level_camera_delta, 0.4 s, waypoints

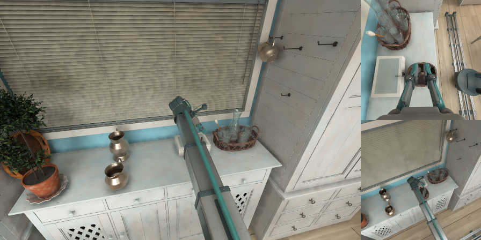R 131 535 784, 63 76 14, 22 0 -98, 12. Base. Head -3 31. Camera 816, 0 51 86, 100 0 0

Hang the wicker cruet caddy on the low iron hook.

R500500500500500501550 B500500500 E503500
